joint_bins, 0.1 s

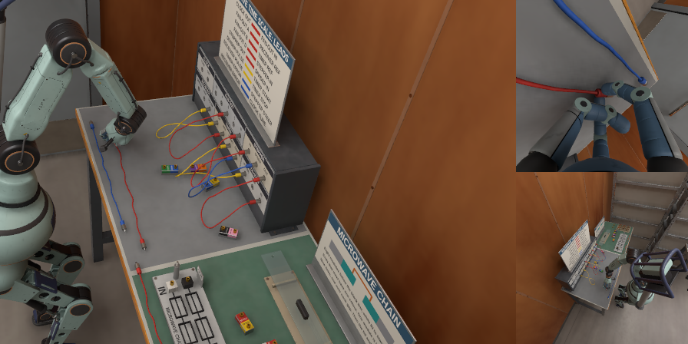R joints -6 11 134 54 43 -142, 280 176 11, -13 56 -82, -17 80 57, 17, tips 0 28 100, 11 1 142, -11 2 143. Torso joints 218. Base. Camera -18 -1400 1418, 36 64 -68, 92 -36 16

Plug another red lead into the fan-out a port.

128 125 128 125 130 132 25 128 128 128 128 128 128 128 128 128 128 128 128 128
